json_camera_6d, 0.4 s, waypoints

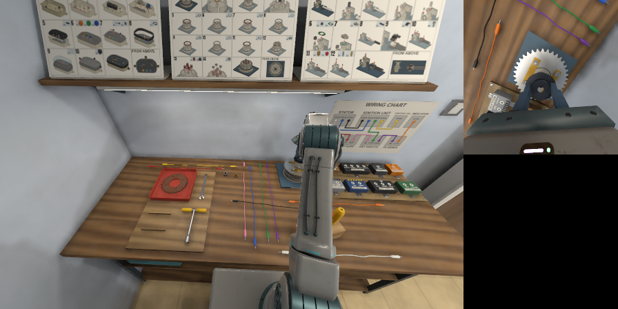R 376 16 904, 1 75 66, -51 -56 65, 40. Base. Head 2 41. Camera 761, 0 -75 -66
{"arm": {"position": [0.376, 0.016, 0.904], "rotation": [-0.857, 0.343, -0.384, -0.515, -0.563, 0.647], "gripper": 0.040}, "base": [0.000, 0.000, 0.000], "head": [0.040, 0.719]}

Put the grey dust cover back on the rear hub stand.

{"arm": {"position": [0.375, 0.023, 0.909], "rotation": [-0.859, 0.341, -0.383, -0.513, -0.564, 0.647], "gripper": 0.029}, "base": [0.000, 0.000, 0.000], "head": [0.040, 0.719]}
